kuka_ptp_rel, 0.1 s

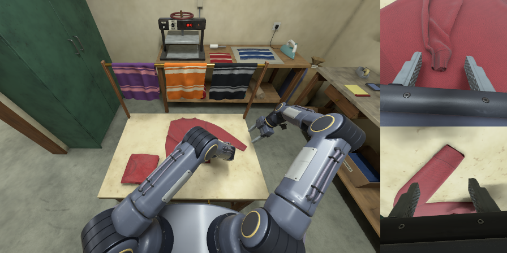R joints 32 54 10 62 -4 66 -115, 555 -372 911, 1 42 -91, -100 1 0, 71. L joints -47 91 -8 66 -68 70 -39, 526 -50 847, 54 62 -57, 75 -66 0, 62. Torso joints 590. Base. Head 0 50. Camera 51 -3 1599, 64 0 -77, 0 -100 0

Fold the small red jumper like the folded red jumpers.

L: PTP_REL {A1 -0.30, A2 -0.71, A3 0.15, A4 0.37, A5 0.22, A6 0.35, A7 -0.27}
